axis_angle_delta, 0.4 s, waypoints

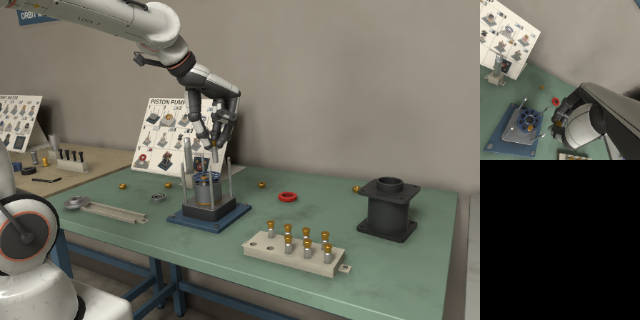R 531 -66 224, -1 -3 -100, 96 -29 0, 5, tips 21 52 176, 33 78 178, 9 78 178, -15 61 79, -31 59 72. Base. Camera -209 -585 432, 82 49 -28, 50 -86 -5

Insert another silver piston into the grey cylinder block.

position: 1.6 3.1 -3.8; rotation: 0.69 -0.37 0.62 1.3; gripper: 0.0; thumb: 0.1 0.9 -0.3; index: -0.1 -0.6 -0.2; middle: 0.0 -0.5 -0.2; ring: 0.0 0.0 0.0; little: 0.1 0.0 0.0
base: 0.0 0.0 0.0
